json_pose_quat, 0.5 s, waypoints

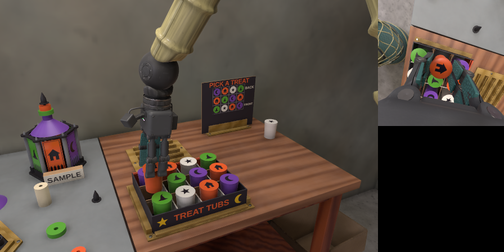R 556 -439 931, 9 9 -99, 64 -76 -1, 46. Base. Camera 288 124 1302, 27 -87 -40, -96 -29 -1
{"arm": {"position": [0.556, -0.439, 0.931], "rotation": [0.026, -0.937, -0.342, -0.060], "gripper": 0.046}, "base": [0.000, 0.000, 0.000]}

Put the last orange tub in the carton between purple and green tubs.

{"arm": {"position": [0.557, -0.440, 0.886], "rotation": [0.024, -0.938, -0.342, -0.056], "gripper": 0.041}}
